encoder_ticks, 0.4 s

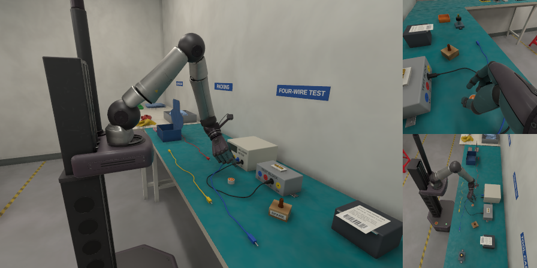R joints 13 47 27 113 99 -71 25, 491 -104 93, 50 -31 -81, -53 -85 0, 9, tips 14 30 125, 15 65 126, 6 43 74, -10 40 66, -21 39 59. Torso joints 681. Base. Camera 46 -779 444, 38 89 -27, 92 -39 1
2201,2581,2358,3332,3174,1243,2336,9,14,30,125,15,65,126,6,43,74,-10,40,66,-21,39,59,681,0,0,2048

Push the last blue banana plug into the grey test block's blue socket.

2337,2583,2296,3281,3311,1227,2345,9,14,30,124,15,64,126,6,44,74,-10,40,66,-21,39,59,681,0,0,2048
